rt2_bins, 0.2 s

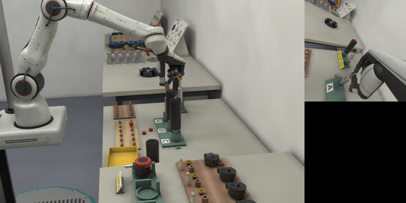R 687 66 195, 3 3 -100, 66 75 4, 5, tips 24 46 155, 26 83 157, 9 63 96, -14 59 85, -30 57 77. Base. Camera 425 -1483 701, 11 93 -35, 99 -13 -3

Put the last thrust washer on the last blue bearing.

0 128 128 128 128 128 128 249 127 126 130 128 130 129 128 128 128 128 128 128 128 128 128 128 128 128
